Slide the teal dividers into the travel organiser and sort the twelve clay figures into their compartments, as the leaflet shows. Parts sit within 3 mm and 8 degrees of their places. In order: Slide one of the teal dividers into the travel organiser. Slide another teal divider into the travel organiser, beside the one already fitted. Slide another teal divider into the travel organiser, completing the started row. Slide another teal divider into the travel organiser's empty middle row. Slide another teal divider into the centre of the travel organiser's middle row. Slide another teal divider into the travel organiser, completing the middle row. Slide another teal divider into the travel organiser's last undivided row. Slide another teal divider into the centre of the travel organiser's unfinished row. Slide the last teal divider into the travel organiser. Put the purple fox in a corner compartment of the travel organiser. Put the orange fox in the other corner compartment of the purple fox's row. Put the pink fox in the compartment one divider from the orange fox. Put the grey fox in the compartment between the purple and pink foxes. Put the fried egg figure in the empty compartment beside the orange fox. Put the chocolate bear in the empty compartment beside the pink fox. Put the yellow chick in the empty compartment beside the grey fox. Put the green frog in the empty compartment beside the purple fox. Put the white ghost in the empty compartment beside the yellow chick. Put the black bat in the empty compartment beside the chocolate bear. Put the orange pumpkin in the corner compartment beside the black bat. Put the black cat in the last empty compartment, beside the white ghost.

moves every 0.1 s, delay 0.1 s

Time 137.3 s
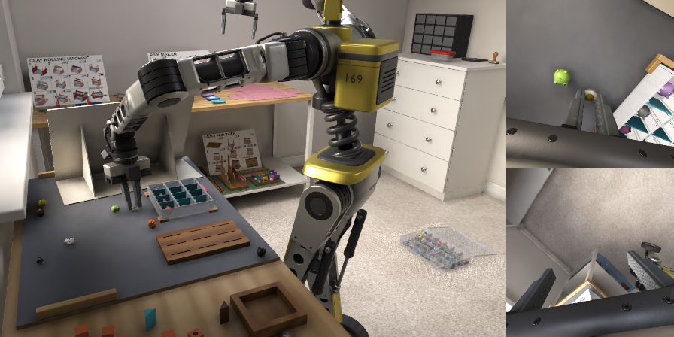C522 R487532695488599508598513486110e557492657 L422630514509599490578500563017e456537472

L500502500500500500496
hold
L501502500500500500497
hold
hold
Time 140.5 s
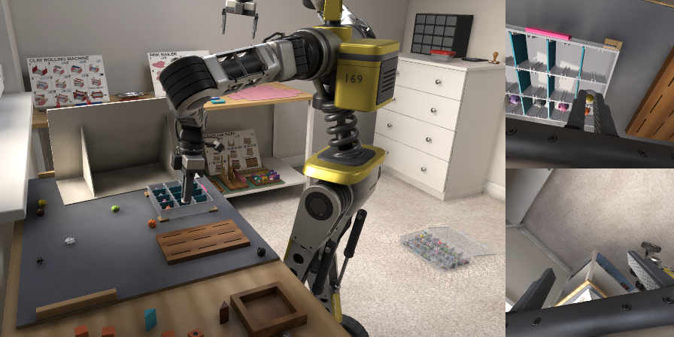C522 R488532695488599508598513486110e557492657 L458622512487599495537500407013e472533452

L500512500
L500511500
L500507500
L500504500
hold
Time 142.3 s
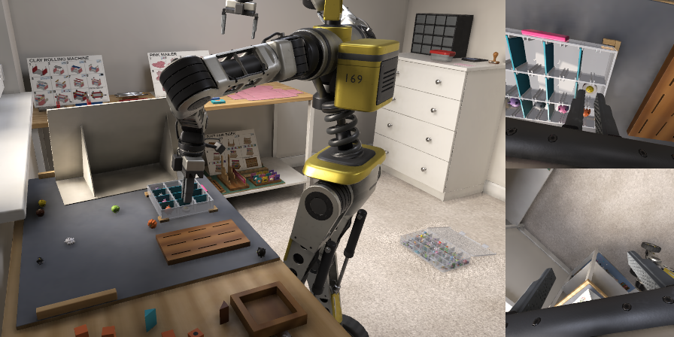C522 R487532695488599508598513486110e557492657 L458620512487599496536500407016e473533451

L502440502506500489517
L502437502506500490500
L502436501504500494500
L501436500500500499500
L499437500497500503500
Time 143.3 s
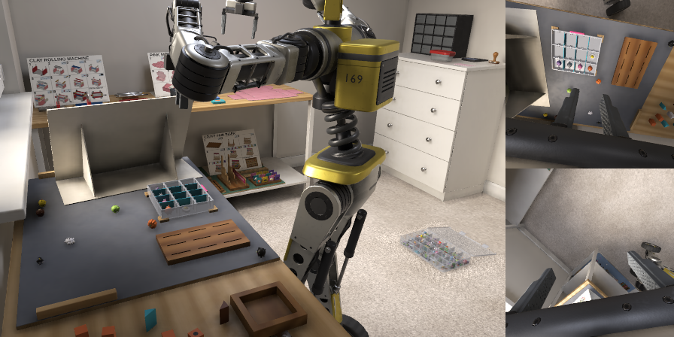C522 R488532695488599508598513486110e557492657 L458557512488599497535501406033e477527447

hold
hold
L500500500
B500500498
B500500489
B500500472
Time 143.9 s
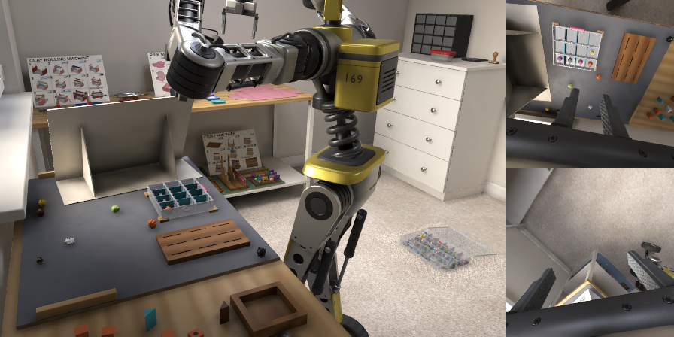C522 R488532695488599509598513486110e557492657 L458554512486599495535500406033e475527449

R501500501 L500500501 B500500456
R502500502 B500500449
L500500501 B500500452
R500500499 B500500465
B500500483
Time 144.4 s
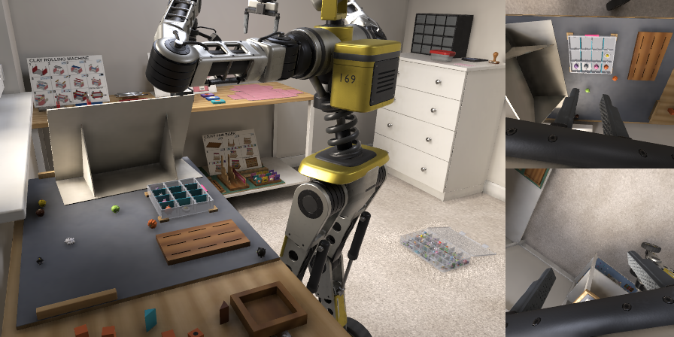C522 R512532705489599510595513471110e574492657 L454554529486599497520500402033e461526464

R498500499 L500500498
hold
hold
hold
L494505498500493499500
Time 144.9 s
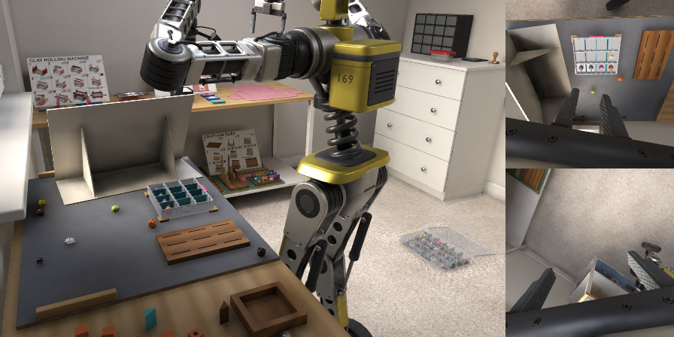C522 R516532706490599511594513468110e577492657 L453554532486599498518500402033e459527466

L487511496501484497500
L478519494502473495500
L470525493503463494500
L465528492504458494500
L464528492505457494500
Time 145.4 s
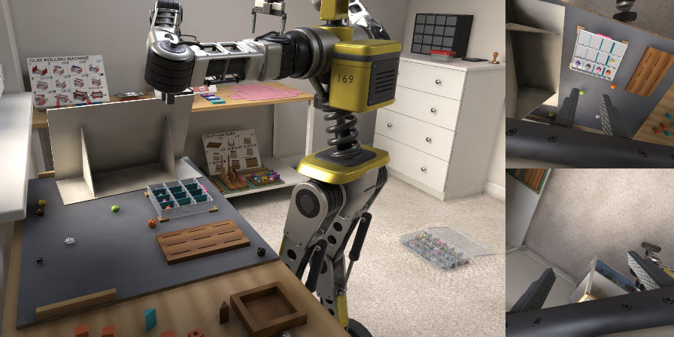C522 R516532706490599511594513468110e577492657 L444562529494600497554500416033e461528464

L464528492507457496500
L463528493507456497500
L462529493508456498500
L461529494508457499500
L461528493508457501500
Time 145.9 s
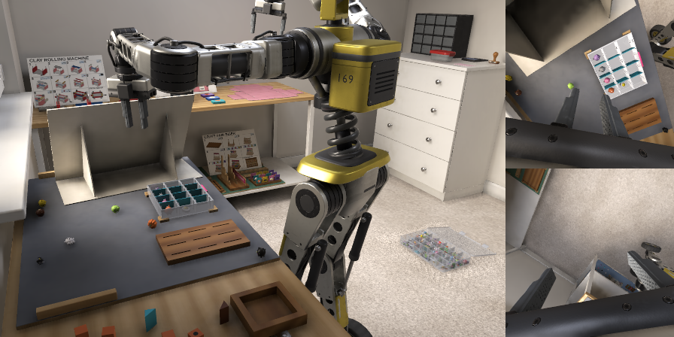C522 R516532706490599511594513468110e577492657 L424578525502600508599500484033e464528461

L461528493508456502500
L460528492508456504500
L459528492507457505500
L458528492506457506500
L458527492506456507500
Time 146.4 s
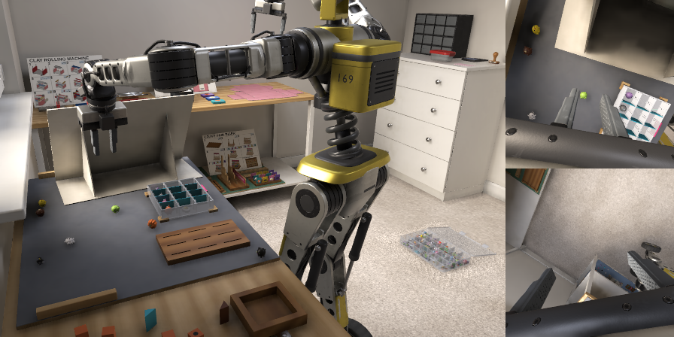C522 R516532706490599511594513468110e577492657 L402594520486597518578500562033e462528463

L459528490505456508500
L459528489503456508500
L460528489502457508500e479510526
L460527489501457509500e477511534
L461527489499459509500
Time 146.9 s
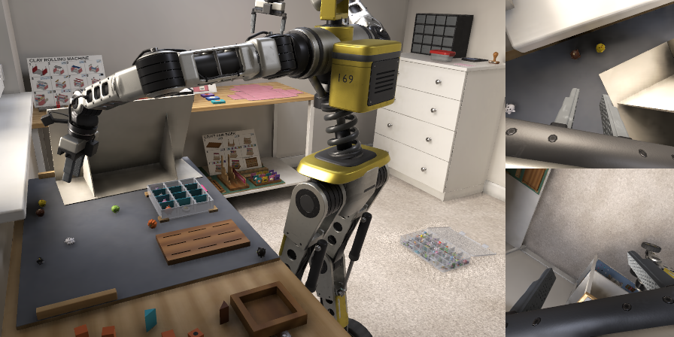C522 R516532706490599511594513468110e577492657 L380610513463593502506500600033e454533473

L466527489498465508500
L477524491499478505500
L486518495500491502500
L494509499500497501500
hold
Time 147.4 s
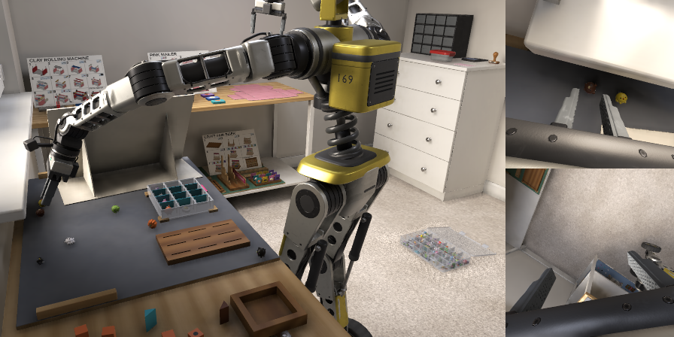C522 R516532706490599511594513468110e577493657 L364623507459589479455500589033e445542492

L500500501
hold
L499501500
L497505498500501500500
L495510497500502500500
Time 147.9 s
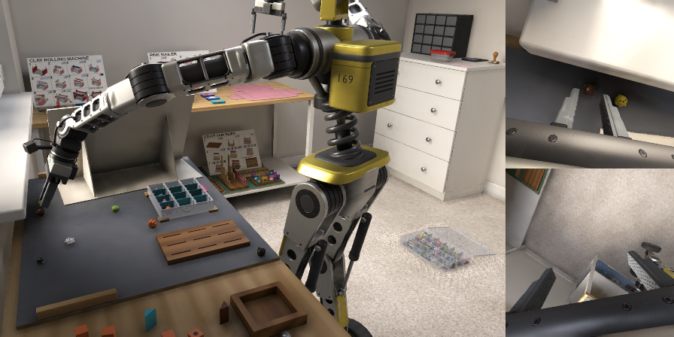C522 R516532706490599511594513468110e577493657 L363624507458588479455500590033e445543493

L494513496
L495513497
L496509498
L497505500
hold
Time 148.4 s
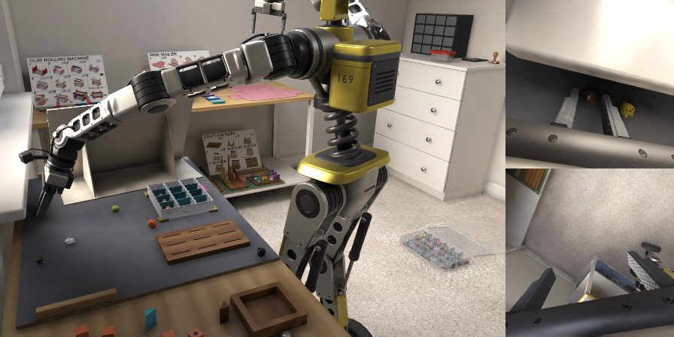C522 R516532706490599511594513468110e577493657 L361630506458588480457500590033e445547497

L500501500500500500483
L500500499
hold
hold
L500499500
L503494501500500500494
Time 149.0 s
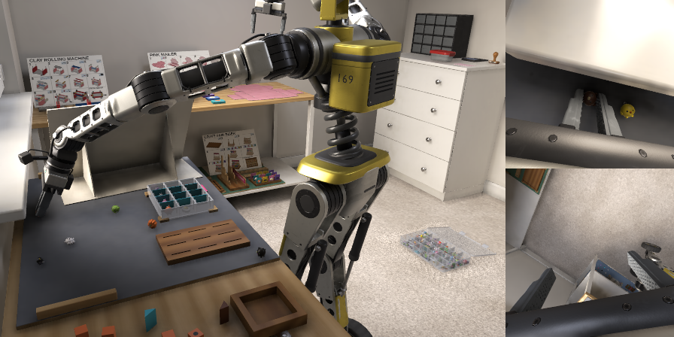C522 R516532706490599511594513468110e577493657 L361630506458588480457500590021e445547498

L506487503
L510480505
L513475506500501500500
L516476505500503500500
L520481505500508500500
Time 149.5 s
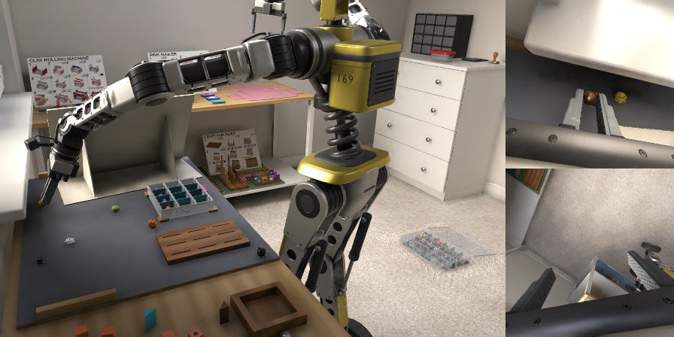C522 R516532706490599510594513468110e577493657 L367619508457588481459500591021e447539487

L529489504500518500500
L539497504500528500500
L549501504500535499500
L556501505500540499500
L559501505500542500500
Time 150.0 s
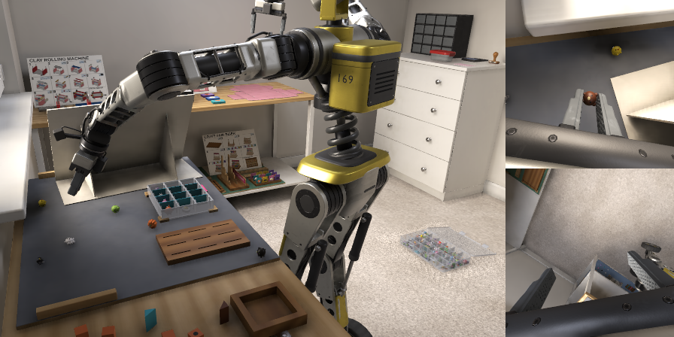C522 R516532706490599510594513468110e577493657 L386616511453588502504500600021e456533469

L560501505500541499500
L557501504500539499500e529486476
L551502503500536500500e525489482
L538506503501527500500
L525512501500518499500
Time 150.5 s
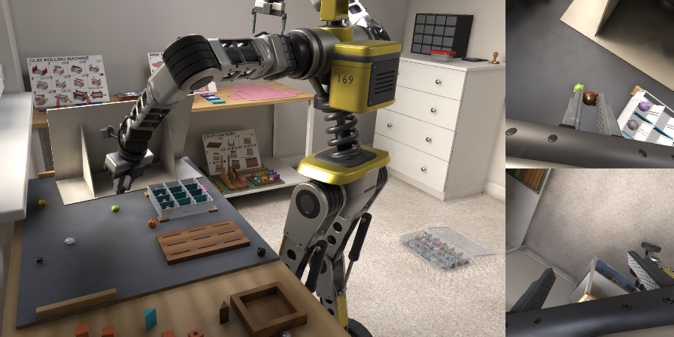C522 R517532706490599510594513468110e577493657 L418617514466588534572500570021e474523453

L513519501500509499500
L504522500500503500500
L501520500
L500516500
L500509500
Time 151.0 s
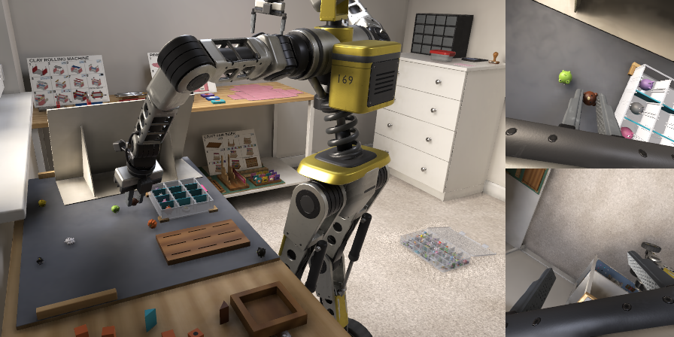C522 R516532706490599511594513468110e577493657 L422627514470588536577500564021e470526456

hold
hold
L500503499
L500506500
L500506500
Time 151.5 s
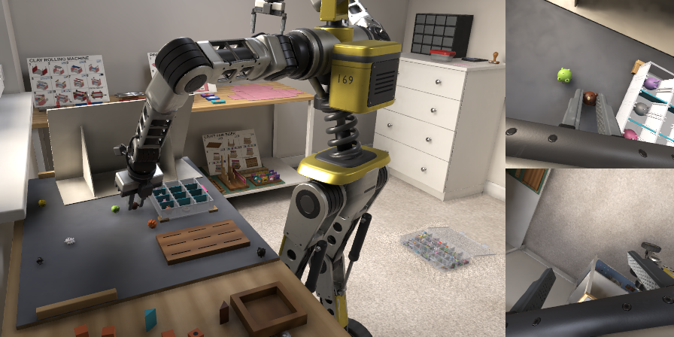C522 R516532706490599511594513468110e577493657 L422629514470588536577500564021e469527457

L499503500500500500512
hold
hold
hold
L501499499
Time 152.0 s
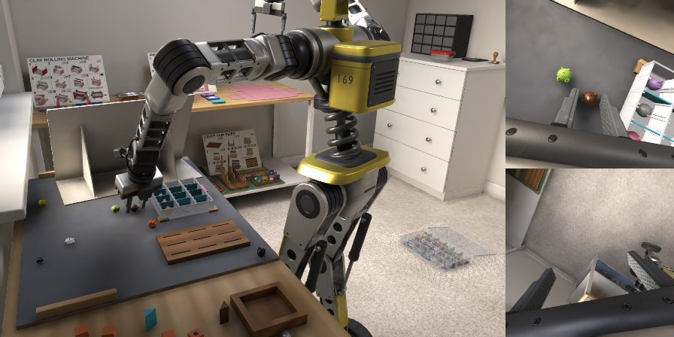C522 R516532706490599511594513468110e577493657 L421630514470588536577500564033e468527458

L503492497
L505485494500498499500
L504484493497488497500
L502485494495477494500
L498489497494468492500
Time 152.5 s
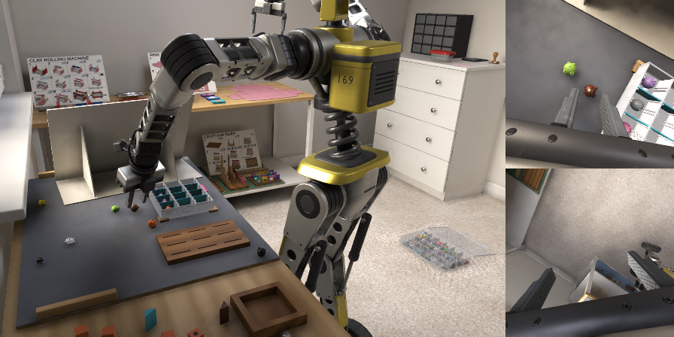C522 R516532706490599511594513468110e577493657 L423623511468591527564499576033e473524454

L497494499494461490500
L497497501495459489500
L498497501497459488495
L499497501499458487500
L499496503501458487500
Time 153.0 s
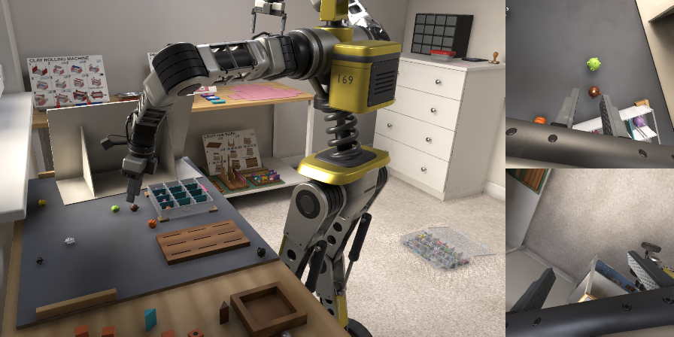C522 R516532706490599511594513468110e577493657 L422620511480598499492499600033e466529460

L500498505503460487500
L500501505505462488500
L499506504504472492500
L499511502502484496500
L500509501501493498500
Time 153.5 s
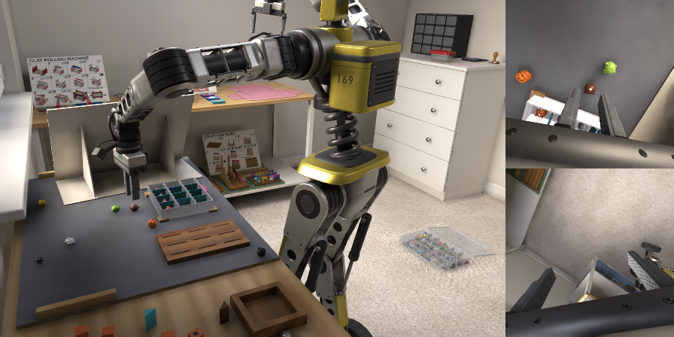C522 R516532706490599511594513468110e577493657 L422622514500600499438500578028e460531465

L500504500
hold
hold
L500505500500500501500
L500511500
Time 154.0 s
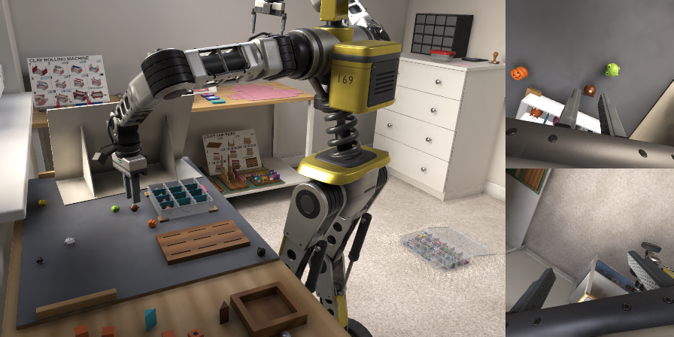C522 R516532706490599511594513468110e577493657 L422624514500600500436500577028e460532465

L500512500
L500510500
L500506500
L500502500501500500490
hold
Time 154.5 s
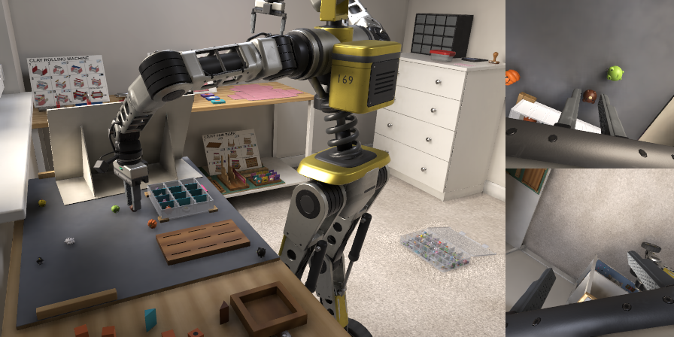C522 R516532706490599511594513468110e577493657 L422629514500600500436499577026e459533467

hold
hold
L500499500
L500492500
L500484500
L500477501500502500500
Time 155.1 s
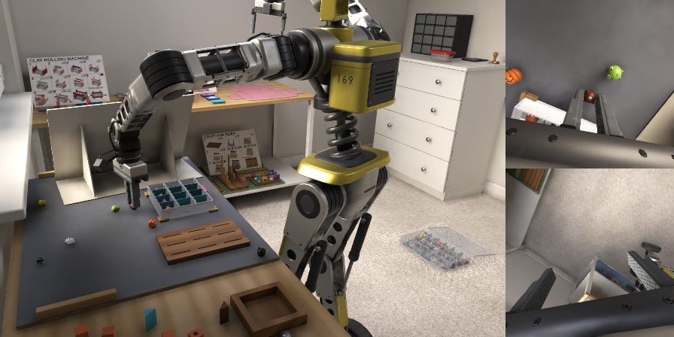C522 R516532706490599511594513468110e577493657 L422625514500600501436499577019e460532465

L501474501499506500500
L506480502500518500500
L510489502500530500500
L512496503500538500500
L513499503500542500500
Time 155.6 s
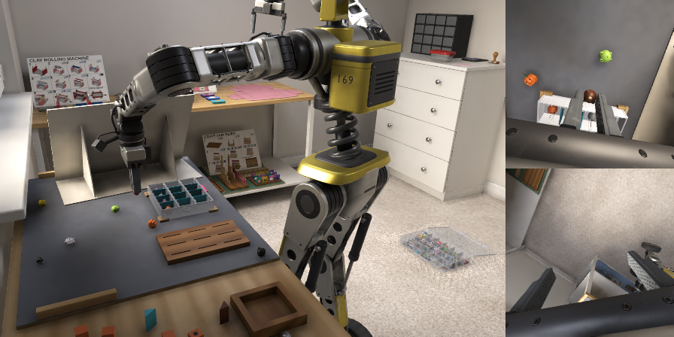C522 R516532706490599511594513468110e577493657 L426616515499600500474499597019e463529462

L514500504500543500500
L514500503500543500500
L513500503500543500500
L514500504500543499500
L514500504500543499500
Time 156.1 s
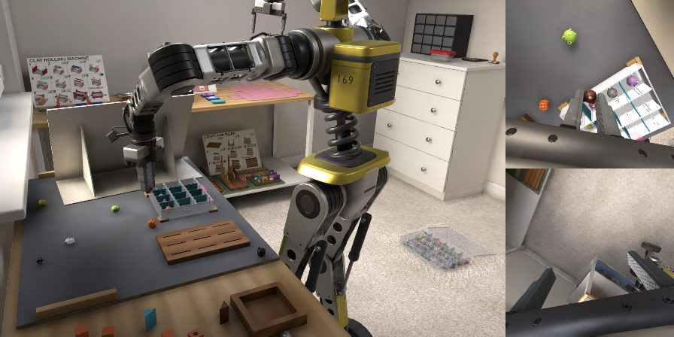C522 R516532706490599511594513468110e577493657 L432616516500600501546499589019e465528461

L513500503500543500500e502501497
L514500503500543500500e502502496
L514500504500542500500
L513500503500543500500
L514500503500543500500
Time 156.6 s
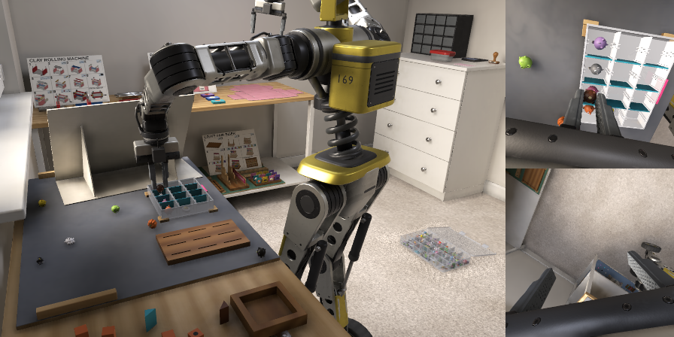C522 R516532706490599511594513468110e577493657 L440616519501600500597499526019e466528460

L514500503500543500500
L513500503500543500500
L513500504500543500500
L514500504500543500500
L514501503500543500500
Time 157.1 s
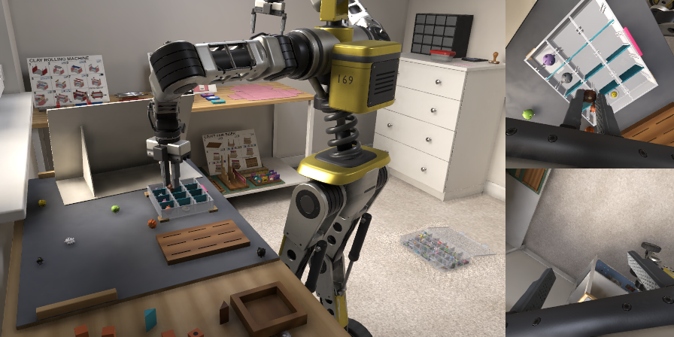C522 R516532706490599511594513468110e577493657 L448616521501600500579499439019e466527460

L513503503500541500500
L510506503500530500500
L505509502500518500500
L502507500500508499500
L501502500
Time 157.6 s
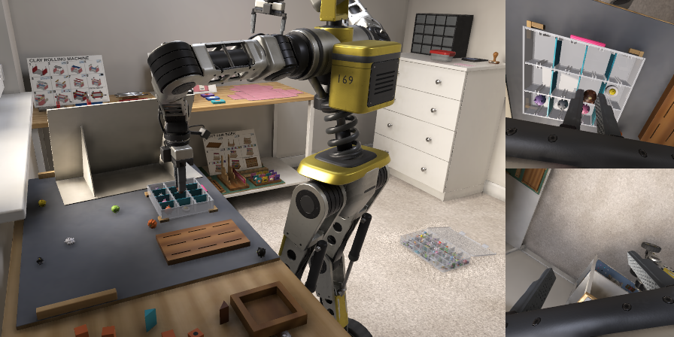C522 R516532706490599511594513468110e577493657 L453619522501600500541499409019e464528461

hold
L500500500
hold
L499503499500500501500
L499507499501500502500
L500511500
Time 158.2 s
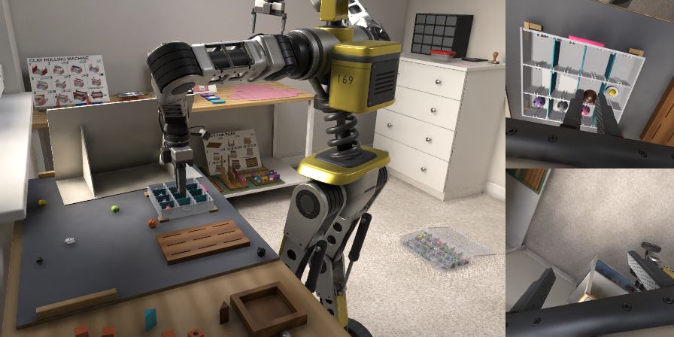C522 R516532706490599511594513468110e577493657 L453620522500600500541499409019e464528461

L500514500
L500513500
L500510500
L500505499
L500502500
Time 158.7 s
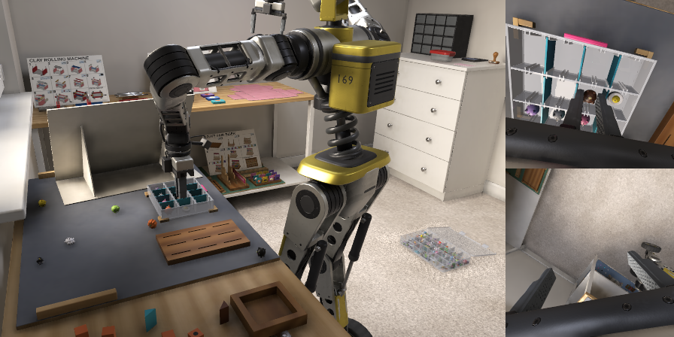C522 R516532706490599511594513468110e577493657 L453627522499600500541501409019e462530463

hold
hold
L500500500
hold
L500500500500500500503
hold
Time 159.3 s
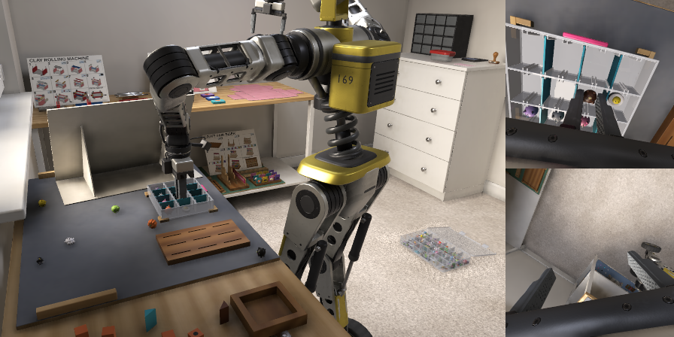C522 R516532706490599511594513468110e577493657 L453627522499600500541501409022e462530463

hold
hold
hold
hold
L500500500500500500497
hold
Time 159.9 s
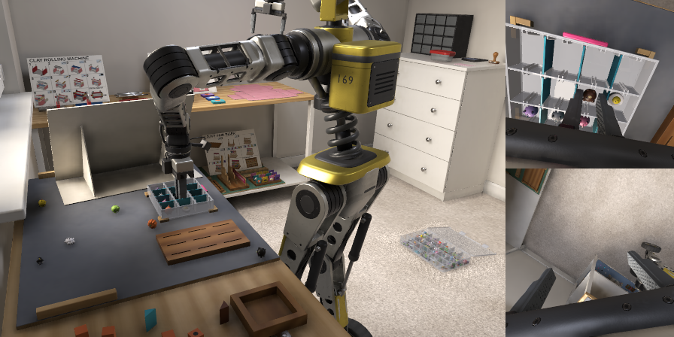C522 R516532706490599511594513468110e577493657 L453627522499600500541501409021e462530463

hold
hold
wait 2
L500492500
L499483500500499500500
L493480500500494499500
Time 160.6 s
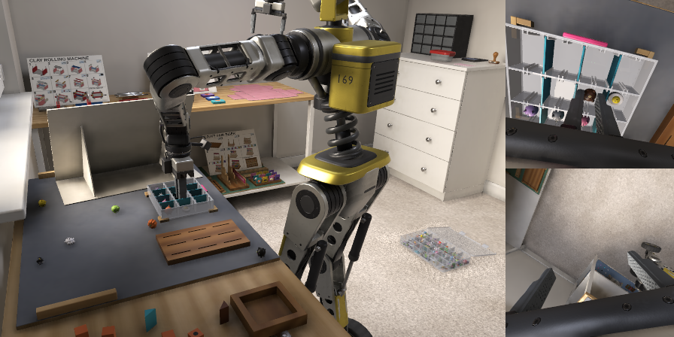C522 R516532706490599511594513468110e577493657 L453624522499600500542501409018e463529462

L485482500501486498500
L470488499503475496500e504501496
L457493499504465495515
L451494499505459495500
L449493500506457496500
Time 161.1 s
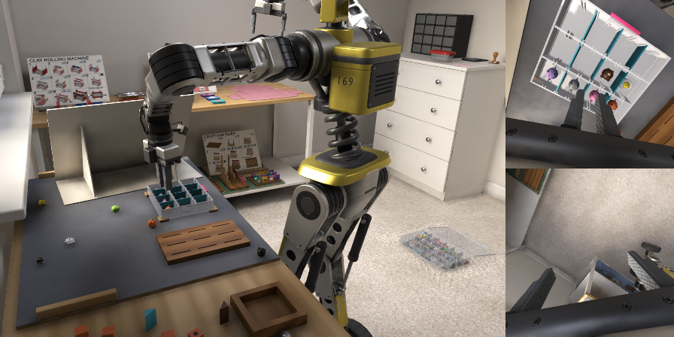C522 R516532706490599511594513468110e577494656 L437617521504600506577501436033e464529461

L448493499507457497500
L447494499508457498500
L446495500508457500500
L446496500508457501500
L448498501507457502500
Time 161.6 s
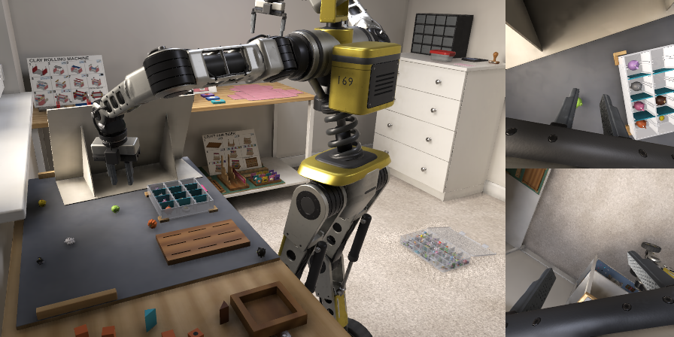C522 R516532706490599511594513468110e577494656 L408614520496597522599500515033e459532466

L449501501507456504500e488505514
L450504502506456506500e487505516
L451507502505457506500e484506521
L452508502504457507500
L453508501503457508500
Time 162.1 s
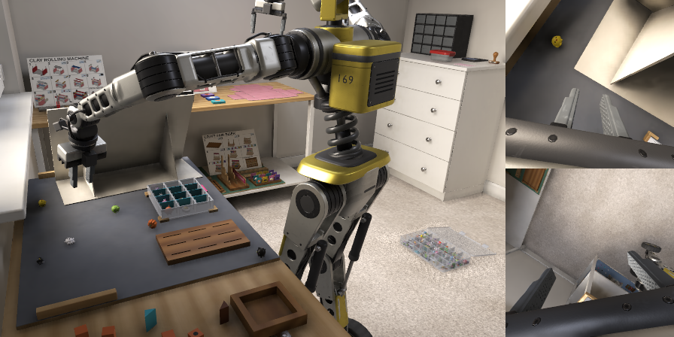C522 R516532706490599511594513468110e577493657 L382615521472594521561500579033e453534474

L458512500502461507500
L462513500501467507500
L473514500499479505500
L485515500499491502500
L493510500
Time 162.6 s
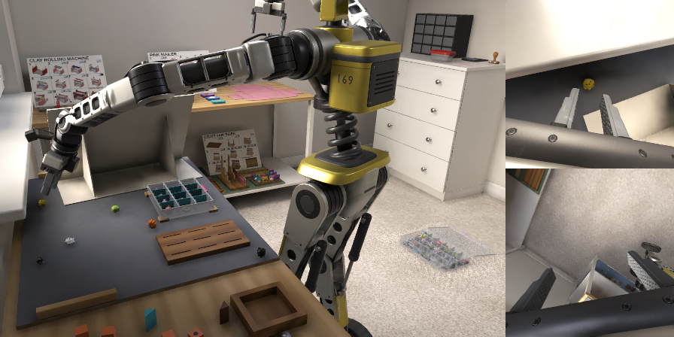C522 R516532706490599511594513468110e577493657 L360622521454589499498500600033e445543494

L498504500499500501500
hold
hold
L498504499500503500500
L495508498500504500500
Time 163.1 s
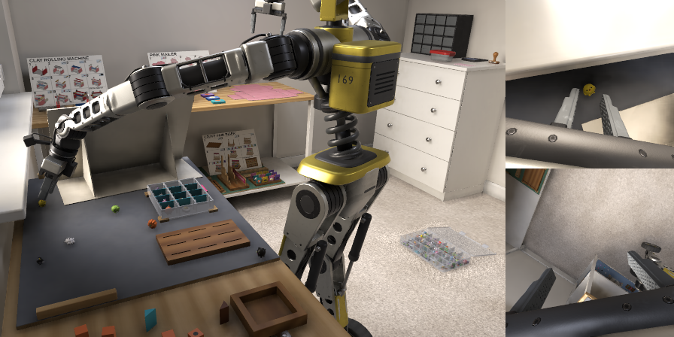C522 R516532706490599511594513468110e577493657 L359624521453588499498500600033e444545496

L493513499500503500500
L492514500
L495510500
L497505500
L499503500
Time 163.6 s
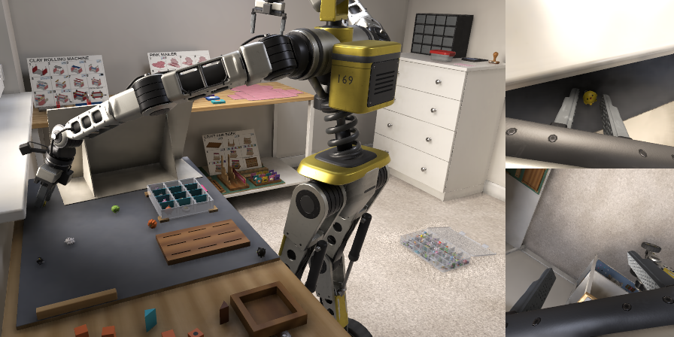C522 R516532706490599511594513468110e577493657 L356629520453588500501500600033e444550502

L500501500500500500483
hold
hold
hold
L500499500
L503493500500500500495
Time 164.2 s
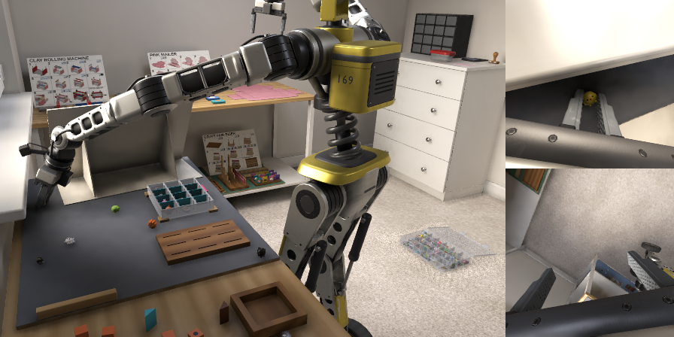C522 R516532706490599511594513468110e577493657 L356630520453588500501500600020e444550503

L507486500
L511479499
L515475499
L519476499500502500500
L524481498500506500500
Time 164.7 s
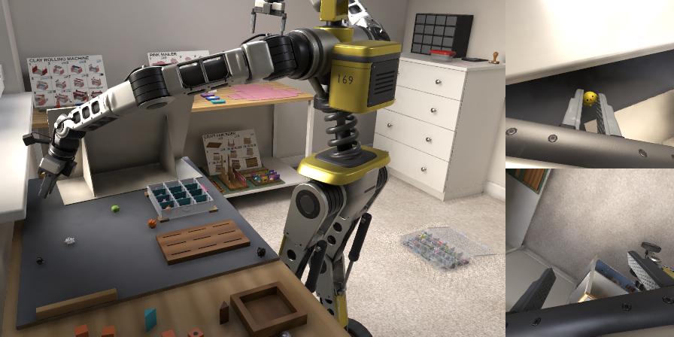C522 R516532706490599510594513468110e577493657 L361620520453588500502500600020e446540488

L535490496500513500500
L546497495501519500500
L554501494501524499500
L559501494500526499500
L561501494500526499500
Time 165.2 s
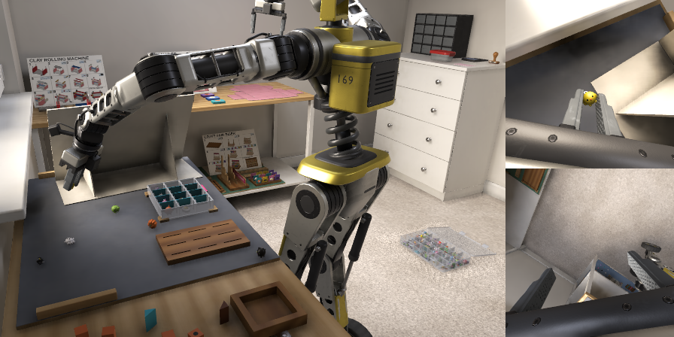C522 R516532706490599510594513468110e577493657 L382616518454588514529500596020e456534470

L561501494500526499500e530484469
L559501493500525499500e530486474
L554502494500524500500e527487480
L542506496500519500500e518491488
L528511497500512499500
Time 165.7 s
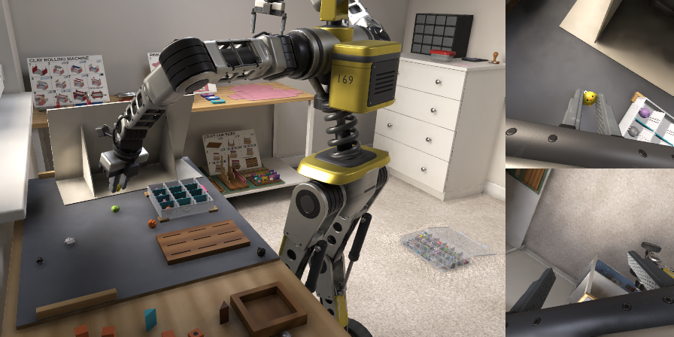C522 R516532706490599511594513468110e577493657 L414616515466588532569501572020e473525455

L514518498500506499500
L505523499
L500521500500501500500
L500516500
L500509500
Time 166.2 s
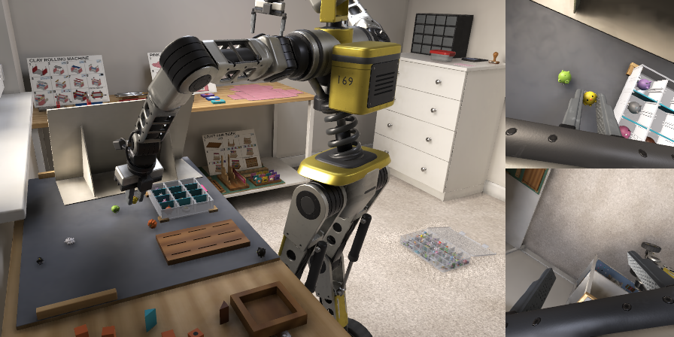C522 R516532706490599511594513468110e577493656 L422625514470588536577500563020e471526455

hold
hold
hold
L500503500
L500507500
L500506500
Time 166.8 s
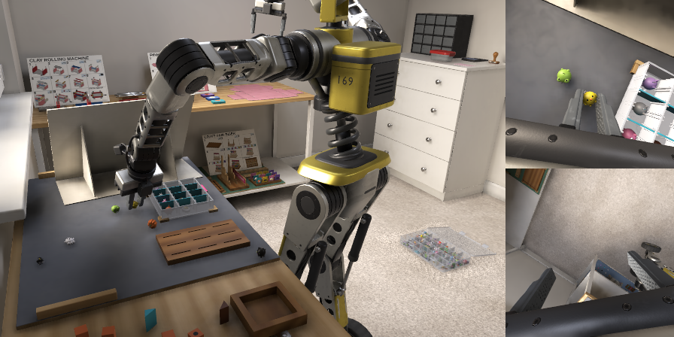C522 R516532706490599511594513468110e577493656 L422628514470588536578500563020e470527457

L500503500500500500513
hold
hold
hold
L500499499
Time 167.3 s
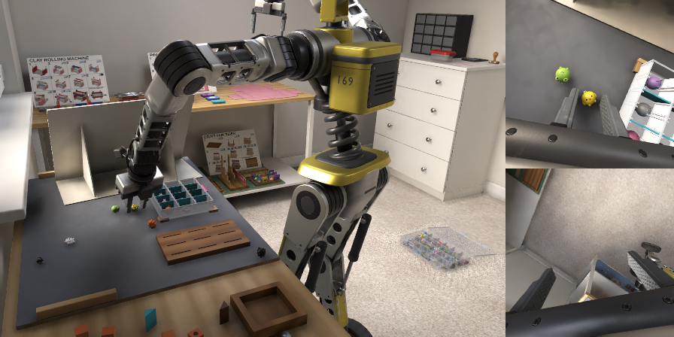C522 R516532706490599511594513468110e577493656 L422630514470588536578500563033e469527457

L502493497
L504487495499499500500
L504483493496494496500
L501484494492489492500
L498489497488484487500
